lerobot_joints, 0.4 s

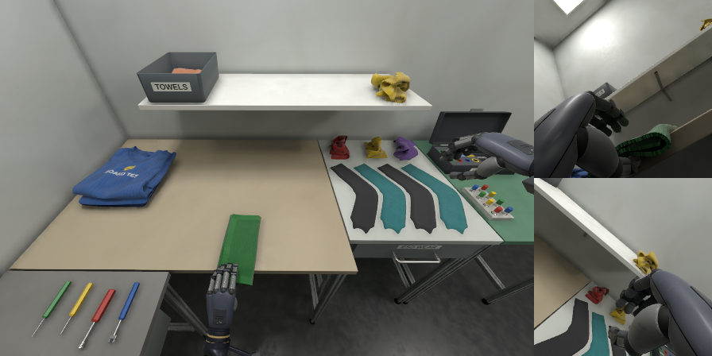R joints 37 110 -43 119 86 -14 17, 501 -429 361, 47 10 -88, 86 16 48, 27, tips 15 26 124, 21 67 125, 4 67 125, -12 68 121, -28 69 110. L joints -14 20 -47 86 -132 -65 139, 395 99 21, 96 -8 -27, -27 2 -96, 41, tips 15 -18 124, 21 -75 126, 4 -73 125, -13 -74 122, -27 -76 109. Torso joints 748. Base. Head 0 43. Camera 133 0 665, 73 0 -68, 0 -100 0
{"right_j1.pos": 37.4, "right_j2.pos": 109.8, "right_j3.pos": -43.0, "right_j4.pos": 119.1, "right_j5.pos": 86.4, "right_j6.pos": -13.9, "right_j7.pos": 17.0, "right_grip.pos": 28, "right_thumb_x.pos": 14.9, "right_thumb_y.pos": 25.9, "right_thumb_z.pos": 124.3, "right_index_x.pos": 21.1, "right_index_y.pos": 67.4, "right_index_z.pos": 124.9, "right_middle_x.pos": 4.2, "right_middle_y.pos": 67.3, "right_middle_z.pos": 125.2, "right_ring_x.pos": -12.4, "right_ring_y.pos": 67.8, "right_ring_z.pos": 121.5, "right_little_x.pos": -27.6, "right_little_y.pos": 69.4, "right_little_z.pos": 109.6, "left_j1.pos": -14.3, "left_j2.pos": 20.5, "left_j3.pos": -46.7, "left_j4.pos": 85.8, "left_j5.pos": -131.5, "left_j6.pos": -65.3, "left_j7.pos": 138.6, "left_grip.pos": 43, "left_thumb_x.pos": 15.3, "left_thumb_y.pos": -17.6, "left_thumb_z.pos": 124.4, "left_index_x.pos": 20.6, "left_index_y.pos": -74.8, "left_index_z.pos": 125.6, "left_middle_x.pos": 4.3, "left_middle_y.pos": -73.3, "left_middle_z.pos": 125.4, "left_ring_x.pos": -12.6, "left_ring_y.pos": -73.9, "left_ring_z.pos": 121.8, "left_little_x.pos": -27.5, "left_little_y.pos": -76.3, "left_little_z.pos": 109.2, "t1.pos": 748.4, "forward.pos": 0.0, "left.pos": 0.0, "turn_left.pos": 0.0, "pan.pos": -0.1, "tilt.pos": 42.9}

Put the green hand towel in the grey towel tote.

{"right_j1.pos": 37.4, "right_j2.pos": 109.7, "right_j3.pos": -43.0, "right_j4.pos": 119.1, "right_j5.pos": 86.4, "right_j6.pos": -13.9, "right_j7.pos": 17.0, "right_grip.pos": 27, "right_thumb_x.pos": 14.8, "right_thumb_y.pos": 26.0, "right_thumb_z.pos": 124.3, "right_index_x.pos": 21.0, "right_index_y.pos": 68.0, "right_index_z.pos": 125.0, "right_middle_x.pos": 4.1, "right_middle_y.pos": 67.2, "right_middle_z.pos": 125.2, "right_ring_x.pos": -12.4, "right_ring_y.pos": 67.9, "right_ring_z.pos": 121.4, "right_little_x.pos": -27.9, "right_little_y.pos": 69.1, "right_little_z.pos": 109.5, "left_j1.pos": -14.0, "left_j2.pos": 20.2, "left_j3.pos": -47.0, "left_j4.pos": 84.3, "left_j5.pos": -131.8, "left_j6.pos": -66.2, "left_j7.pos": 139.3, "left_grip.pos": 29, "left_thumb_x.pos": 15.4, "left_thumb_y.pos": -23.8, "left_thumb_z.pos": 124.4, "left_index_x.pos": 20.6, "left_index_y.pos": -65.1, "left_index_z.pos": 125.6, "left_middle_x.pos": 4.3, "left_middle_y.pos": -65.3, "left_middle_z.pos": 125.4, "left_ring_x.pos": -12.6, "left_ring_y.pos": -65.9, "left_ring_z.pos": 121.8, "left_little_x.pos": -27.5, "left_little_y.pos": -68.3, "left_little_z.pos": 109.2, "t1.pos": 748.4, "forward.pos": 0.0, "left.pos": 0.0, "turn_left.pos": 0.0, "pan.pos": 0.1, "tilt.pos": 43.0}
